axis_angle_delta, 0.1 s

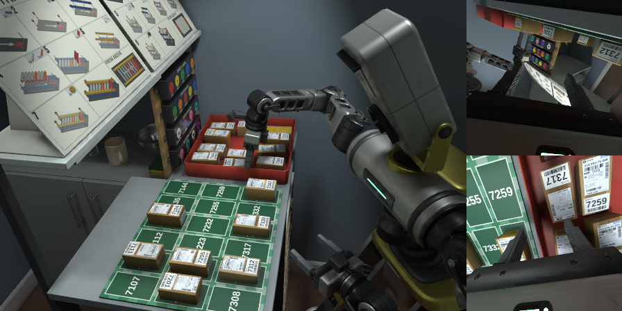R 281 -451 87, 17 -6 -98, -41 -91 -1, 68. L 244 -36 80, 33 -94 0, 94 33 0, 76. Base. Camera 546 568 783, -17 -82 -54, -97 23 -5

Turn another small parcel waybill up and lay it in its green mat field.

right position: -3.2 -4.3 0.0; rotation: -0.57 0.71 0.41 0.6
left position: 0.0 0.0 0.0
